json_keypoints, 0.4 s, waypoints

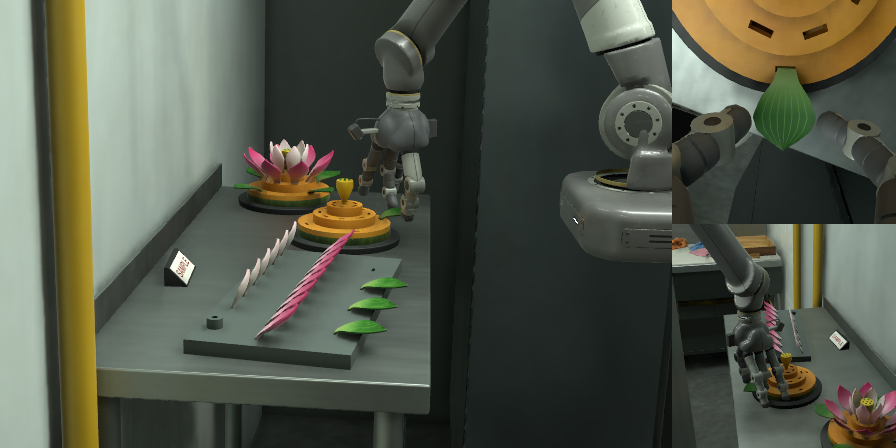R 422 -234 62, -1 -2 -100, 35 -94 2, 50, tips 0 -37 176, 30 110 168, 0 36 178, -30 111 167. Base. Camera 497 1747 527, 2 -97 -25, -100 -3 2
{"arm": {"points": [423.5, -231.5, 181.8, 410.4, -201.6, 61.2, 434.5, -267.0, 62.5], "thumb": [0.0, -37.2, 175.6], "index": [30.3, 110.2, 168.1], "middle": [0.0, 35.8, 177.9], "ring": [-30.3, 110.8, 167.3]}, "base": [0.0, 0.0, 0.000]}

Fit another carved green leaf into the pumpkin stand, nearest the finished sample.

{"arm": {"points": [423.4, -192.0, 211.8, 406.9, -156.0, 91.3, 435.9, -232.6, 92.3], "thumb": [0.0, -43.8, 175.6], "index": [30.3, 123.6, 158.2], "middle": [0.0, 41.6, 177.9], "ring": [-30.3, 123.6, 157.3]}, "base": [0.0, 0.0, -0.001]}
